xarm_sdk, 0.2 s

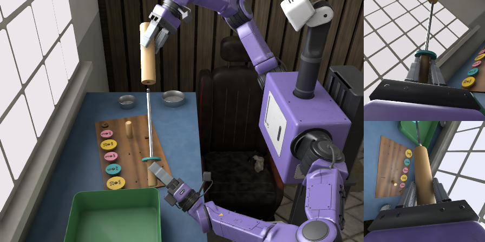R 545 -112 1269, 54 36 -76, 54 54 65, 44. L 544 189 1011, 71 -54 45, -1 -64 -77, 26. Base. Camera 525 987 1734, -6 -82 -57, -100 7 0
right.set_servo_cartesian([544.9, -112.2, 1269.2, 139.6, 5.7, 130.6])
right.set_gripper_position(397)
left.set_servo_cartesian([544.0, 188.6, 1011.0, -59.7, -27.2, -142.5])
left.set_gripper_position(234)
base.move(0.0, 0.0, 0.0)

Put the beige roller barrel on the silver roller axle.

right.set_servo_cartesian([548.7, -105.3, 1262.9, 139.2, 5.4, 131.1])
right.set_gripper_position(306)
left.set_servo_cartesian([543.6, 188.6, 1011.7, -59.5, -27.2, -142.5])
left.set_gripper_position(1)
